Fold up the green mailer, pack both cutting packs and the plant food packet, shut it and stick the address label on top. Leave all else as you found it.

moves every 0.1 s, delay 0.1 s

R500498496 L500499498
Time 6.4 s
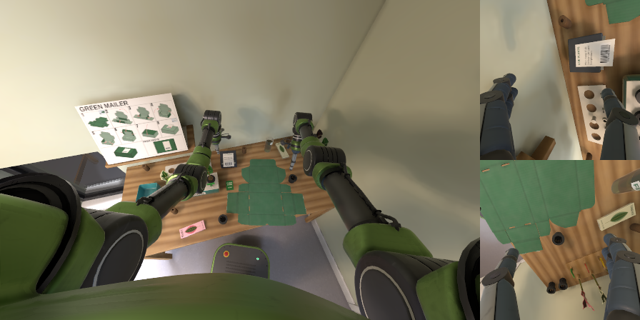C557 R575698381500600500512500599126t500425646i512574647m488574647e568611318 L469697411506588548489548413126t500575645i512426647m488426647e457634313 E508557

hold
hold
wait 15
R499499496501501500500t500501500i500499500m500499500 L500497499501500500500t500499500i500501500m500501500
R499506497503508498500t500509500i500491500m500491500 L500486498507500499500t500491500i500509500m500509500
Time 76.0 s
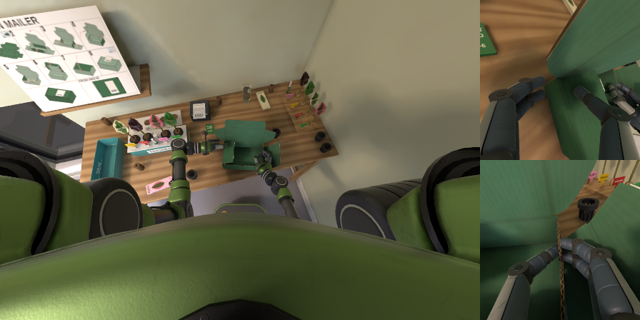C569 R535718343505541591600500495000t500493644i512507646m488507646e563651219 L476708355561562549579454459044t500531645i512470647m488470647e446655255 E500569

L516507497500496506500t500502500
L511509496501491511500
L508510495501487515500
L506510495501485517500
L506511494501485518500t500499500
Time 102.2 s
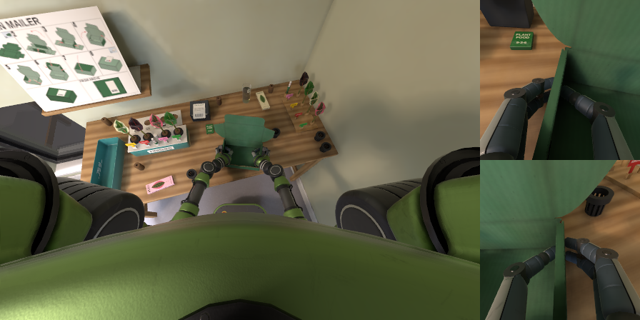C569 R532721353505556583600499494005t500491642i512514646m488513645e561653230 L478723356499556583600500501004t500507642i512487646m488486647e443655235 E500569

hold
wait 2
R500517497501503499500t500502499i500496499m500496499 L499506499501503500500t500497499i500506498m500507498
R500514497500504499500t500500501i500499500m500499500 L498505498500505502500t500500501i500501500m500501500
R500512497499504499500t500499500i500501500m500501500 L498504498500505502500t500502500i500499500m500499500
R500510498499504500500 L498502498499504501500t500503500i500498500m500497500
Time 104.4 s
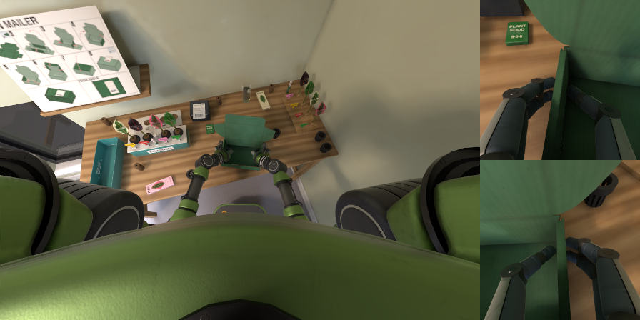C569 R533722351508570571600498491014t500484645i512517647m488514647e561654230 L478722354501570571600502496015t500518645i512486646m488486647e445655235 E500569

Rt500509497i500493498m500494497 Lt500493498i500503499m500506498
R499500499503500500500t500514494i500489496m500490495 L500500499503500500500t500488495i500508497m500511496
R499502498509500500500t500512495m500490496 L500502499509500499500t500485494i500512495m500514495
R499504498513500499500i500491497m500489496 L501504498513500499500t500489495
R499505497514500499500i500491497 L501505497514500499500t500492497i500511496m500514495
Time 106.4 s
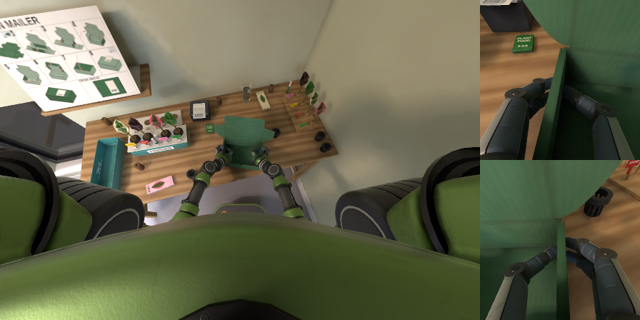C569 R533721353509557581600496492004t500491643i512514646m488512646e562653229 L478723355497556583600507500004t500510643i512488646m488489646e443654234 E500569

R497499507504498502500 L502499503
R498499512504496500500 L502499506502500499500
R498499516503496500500 L502499508502498499500
R498500518503495500500 L502500510501497499500
R498500519502495500500 L502500509501497499500
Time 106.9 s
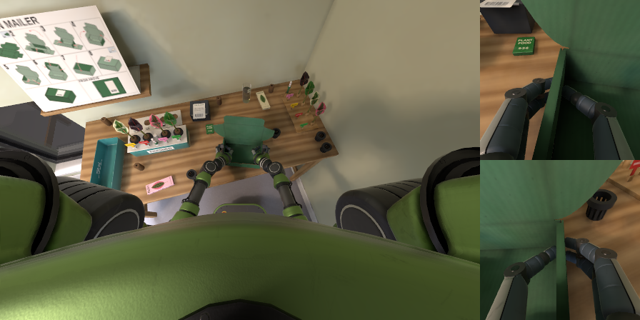C569 R533721356506557582600497494004t500491643i512514646m488513646e561654230 L478722357495555583600507502004t500510642i512488646m488488647e443655234 E500569

R499500516502496500500 L502500508
R499500512502497500500 L502500506501499500500
R499500507
hold
hold
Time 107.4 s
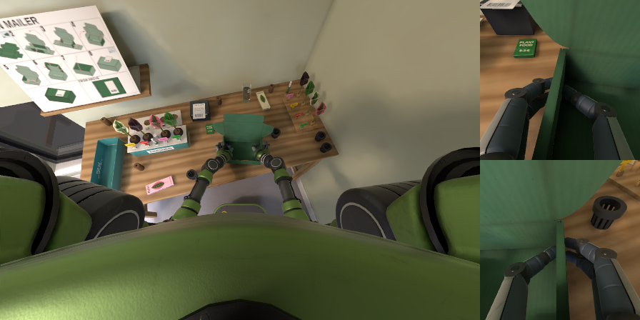C569 R532721361503556582600497498004t500491643i512514646m488513646e559655236 L477722360491555583600507506004t500509642i512488646m488488647e444655237 E500569

hold
R499501500499499501500t500506498i500493498m500491497 L502499499498502497500t500495498i500508497m500509497
R499502498497499501500t500502499i500498499m500497499 L501498498495503496500t500498499i500503499m500503499
R499502497495499502500t500499500i500501500m500501500 L501497498494503495500t500501500i500499500m500499500
R499501496495499501500t500498500i500502500m500502500 L500496497494503496500t500502500i500498500m500499500
R500500496t500496500i500503500m500503500 L500496497496502497500t500504500i500497499m500498499
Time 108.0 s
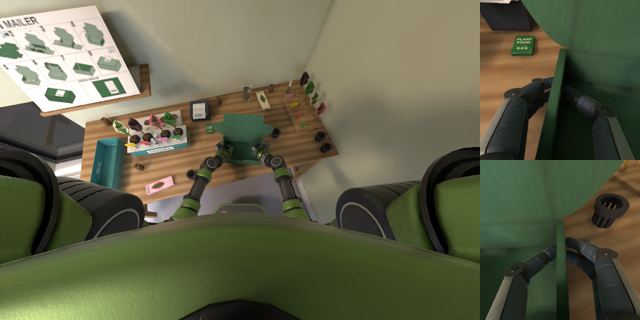C569 R532721360502560580600498499007t500490643i512515646m488514647e559655236 L478722359495559580600503504007t500510643i512486647m488486647e444655236 E500569

R500496497t500496500i500504500m500504500 L500494498t500505500i500497499m500497499
R500488497t500488502i500510500m500510500 L500487497t500513502i500489500m500488499
R500478496t500488502i500508500 L500478496i500490500
R500466494t500489502 L500466493t500510502m500492500
R500457491 L500456492
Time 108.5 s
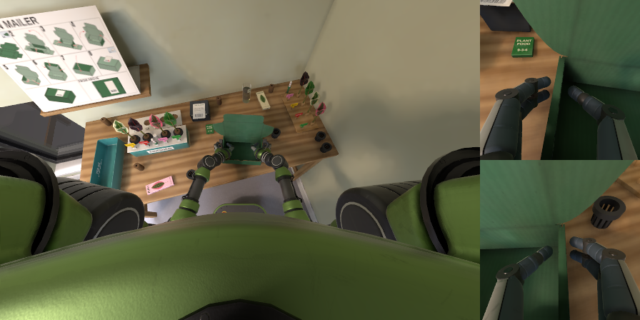C569 R532717359501562579600499499028t500479644i512524647m488524647e559655234 L478717358497562579600502502029t500522644i512476647m488475647e444655235 E500569

R500453490t500496501 L500453490t500503501i500499500
R500455490 L500455490
R499468493 L500469493
L500483496
hold
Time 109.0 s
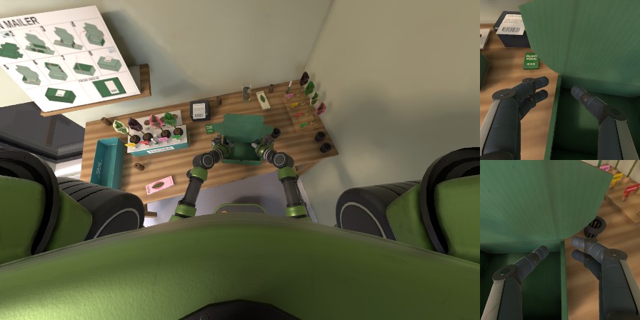C569 R532700356501562579600499499034t500474646i512525646m488525647e560653228 L478700355497562579600502502035t500526645i512475646m488474647e442653228 E500569

hold
hold
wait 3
R501499498
L499500499
R501499498
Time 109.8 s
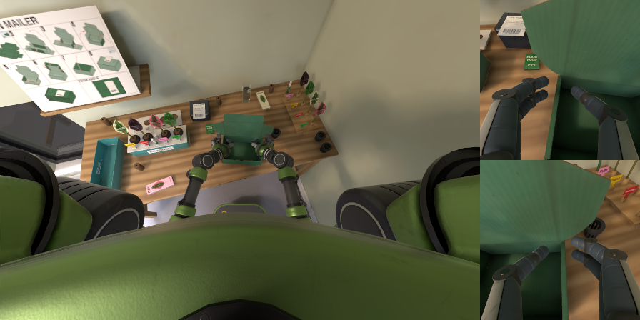C569 R532700356501562579600499499034t500474646i512525646m488525647e560653227 L478700355497562579600502502035t500526645i512475646m488474647e442653227 E500569

hold
hold
L500508504497503499500t500496500i500504500m500504500
L500517509493505499500t500495500m500505500
L500527514490507498500t500495500i500505500m500505500
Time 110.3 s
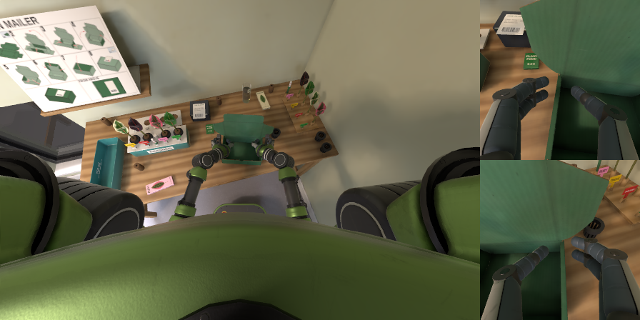C569 R532700355501562579600499499034t500474646i512525646m488525647e560653227 L478701356499563578600501501032t500525645i512476646m488475647e443653228 E500569

L500533514490507498500t500495500i500505500m500505500
L500536510t500495500i500505500m500505500
L499536504496502499500t500495500i500505500m500505500
L500531500t500495500i500505500m500505500
L500524499t500495500i500505500m500505500
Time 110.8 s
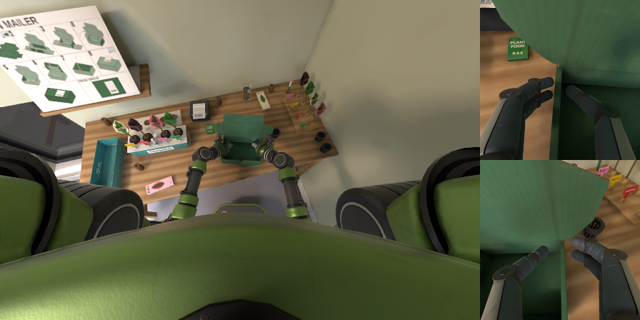C569 R532700355501562579600499499034t500474646i512525646m488525647e560653226 L478715360505571571600499494017t500517645i512483646m488483647e446655238 E500569

L500517499t500495500i500505500m500505500
L500511499t500495500i500505500m500505500
Lt500495500i500505500m500505500
Lt500499500i500501500m500501500
Lt500494497i500504498m500505498
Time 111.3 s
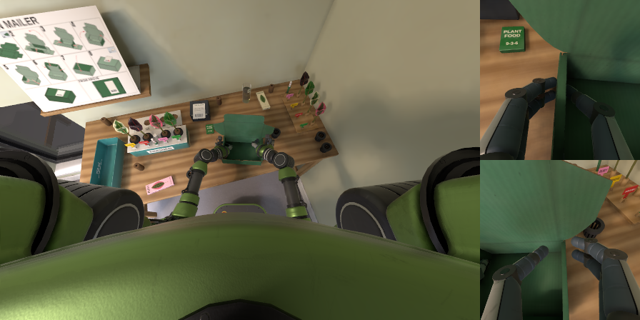C569 R532700355501562579600499499034t500474646i512525646m488525647e560653227 L478721360505571570600498494007t500512646i512488647m488488647e446655240 E500569

L500501499501500500500t500489495i500508496m500509496
L501502499506499501500t500486493i500511495m500512495
L501503498511498501500
L501505497514497502500t500486494i500511496
L500506497514497502500t500487494
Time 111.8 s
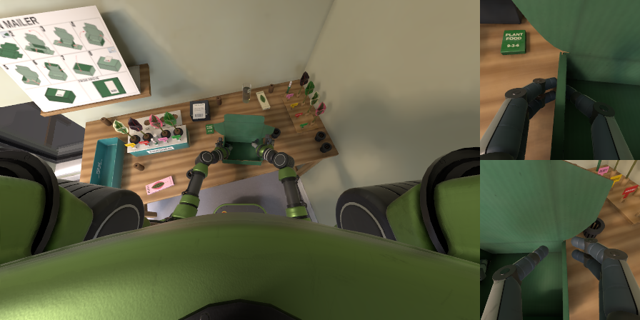C569 R532700355501562579600499499034t500474646i512525646m488525647e560653227 L478722360504565576600500495004t500510645i512489646m488489646e446655239 E500569

L500509497511498501500
L499512497507499501500
L499516498506499501500
L499517497507500500500
L499518497
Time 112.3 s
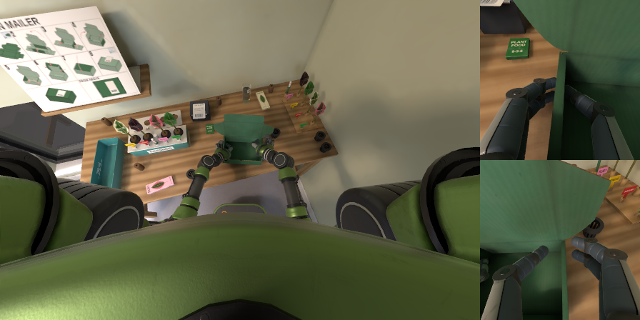C569 R532700356501561579600499499034t500474646i512525646m488525647e560653228 L478722361500558582600504496004t500510645i512489646m488489646e445655239 E500569

hold
hold
hold
L499515497499497498500t500490496i500508497m500508497
L499510497496497498500t500496499i500503499m500503499
L500505497495497498500t500501500i500499500m500499500
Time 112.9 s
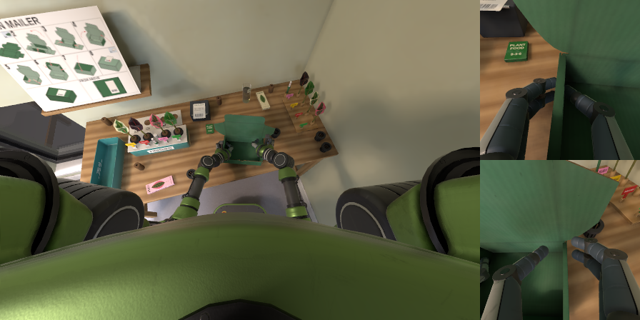C569 R532700356501561579600499499034t500474646i512525646m488525647e560653228 L478721362502556583600503495004t500510645i512489647m488489646e445655239 E500569

L501499497497498498500t500502500i500498500m500498500
L503495498t500503499i500496500m500496500
L502491499503501500500t500504500i500496500m500496500
L501484498t500513500i500488500m500488500
L500476496
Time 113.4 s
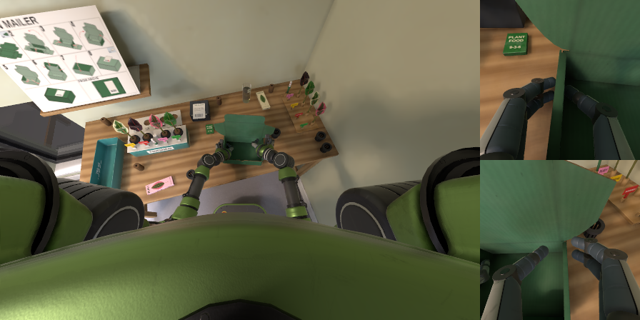C569 R532700355501562579600499499034t500474646i512525646m488525647e560653226 L479721359501563578600502497012t500514645i512485647m488486646e445655237 E500569

L500465493
L499457491
L499453490
L499456490
L500468493
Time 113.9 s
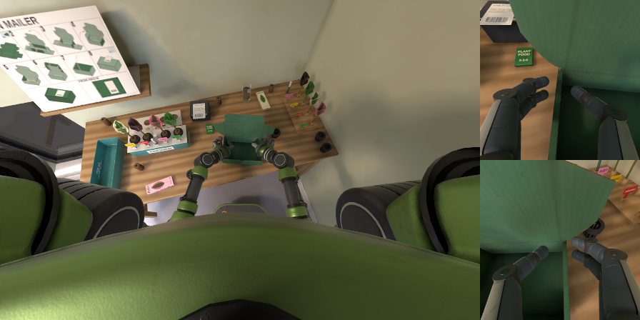C569 R532700355501562579600499499034t500474646i512525646m488525647e560653227 L478708357501562579600502497034t500526645i512475647m488475646e444654231 E500569

hold
hold
hold
hold
R505498495499492500500t500492500i500508500m500508500 L499499487
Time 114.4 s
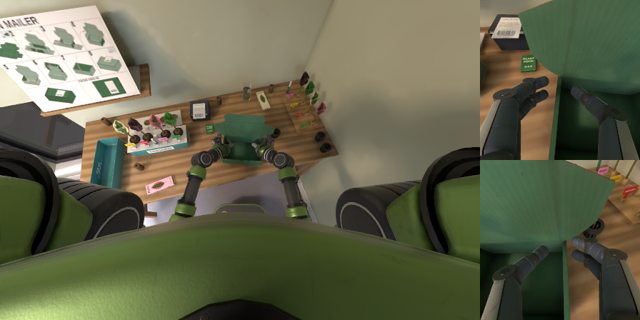C569 R532700355501562579600499499034t500474646i512525646m488525647e560653227 L478700356501562579600502497034t500526645i512475647m488475646e443654228 E500569

R511496490499482500500t500483500i500517500m500516500 L497499472
R519494485503471499500t500482500i500518500m500518500 L496499454
R522492482509464498500 L495498444
R522492481518463495500 L495498446
R521493481525466493500 L496498456
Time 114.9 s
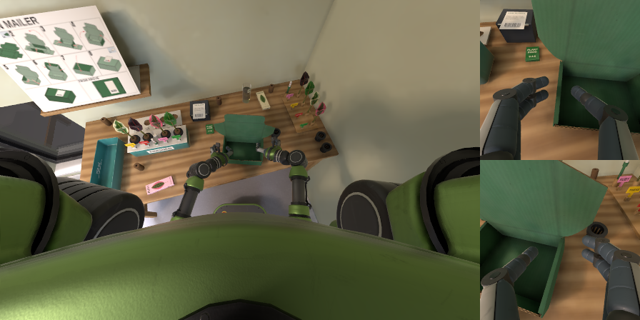C569 R538698351477558578595496531069t500456646i512543647m488543647e555653228 L477699341501562579600502497034t500526645i512475647m488475646e440650218 E500569

R520495482528468488500 L497499473
R520495483527470483500
R521493483522471476500
R521492482516472471500
R522491481511474466500
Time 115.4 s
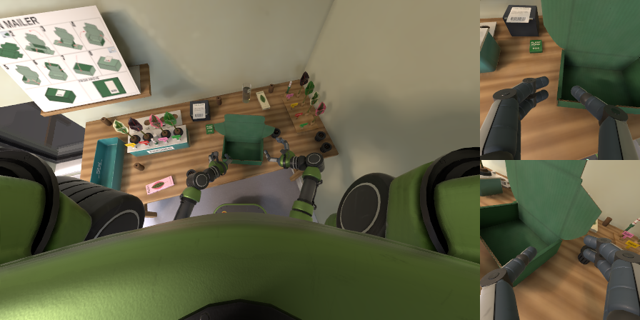C569 R546695344450538578568460562072t500455646i512544647m488544647e550654233 L476699332501562579600502497034t500526645i512475647m488475646e436646208 E500569

R522490481507475463500
R522489482503477460500
R522489484501479459500
R523488487500480458500
R524488491500481458500
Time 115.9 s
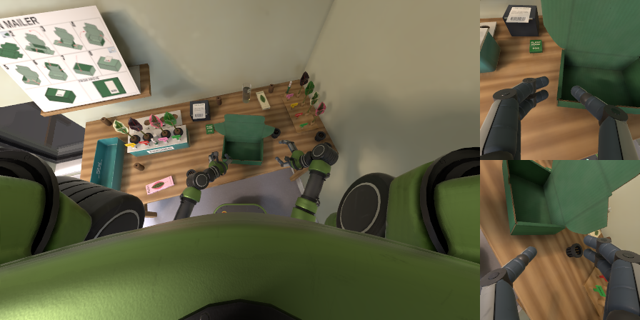C569 R555691336451559564513432572072t500455646i512544647m488544647e551654234 L476699332501562579600502497034t500526645i512475647m488475646e436646208 E500569

R525487498500481458500
R524488504501481458500
R522489512502480459500
R520490517502479460500
R518491522502478461500
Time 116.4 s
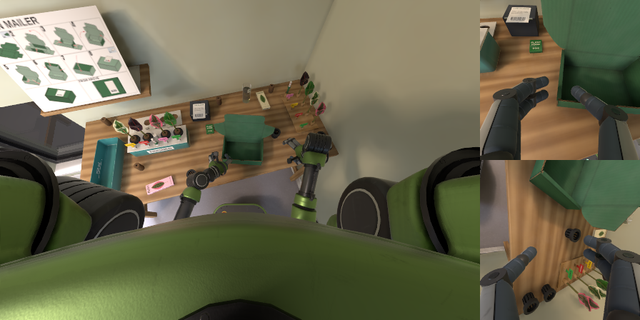C569 R565687336476580555453441566072t500455646i512544647m488544647e555655235 L476699332501562579600502497034t500526645i512475647m488475646e436646208 E500569

R516492524502476461500
R514493526501474463500
R514493527499472464500
R514493528495469468500
R515493527490468472500
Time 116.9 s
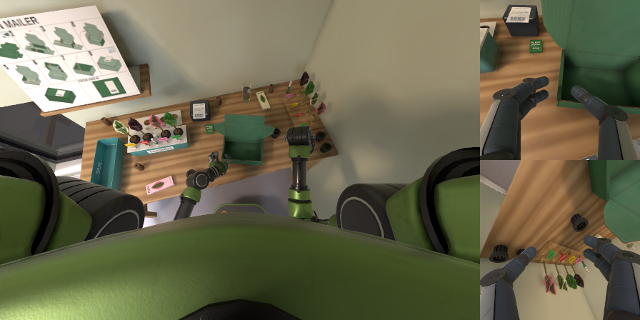C569 R572684347502586552411478539072t500455646i512544647m488544647e557655241 L476699332501562579600502497034t500526645i512475647m488475646e436646208 E500569

R516493528485467478500
R516493529480469484500
R519492535471477494500
R523490542465487502500
R529487553467496505500
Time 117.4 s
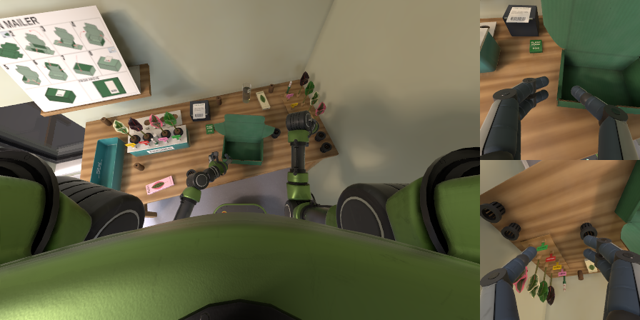C569 R579682360506596528400506499072t500455646i512544647m488544647e557655257 L476699333501562579600502497034t500526645i512475647m488475646e436646208 E500569

R532485558475499505500
R530486553486500503500
R525488541494500502500
R515492524
hold
